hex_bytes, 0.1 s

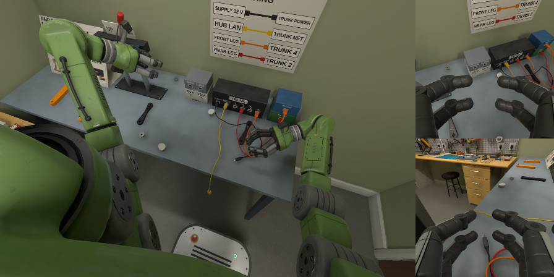R 168 613 358, -93 36 -11, -12 0 99, 22, tips 18 -19 146, 18 19 146, -18 19 147, -18 -19 147. L -186 384 544, 53 64 56, 73 0 -68, 32, tips 18 24 130, 18 -24 131, -18 -24 131, -18 23 131. Base. Camera 1490, 0 84 54, 100 0 0

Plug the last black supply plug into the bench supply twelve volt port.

802804806800800800D258008008008008008008008008008008008007FC7F7800800800800BF7800800800800800800800800800800800800800800800
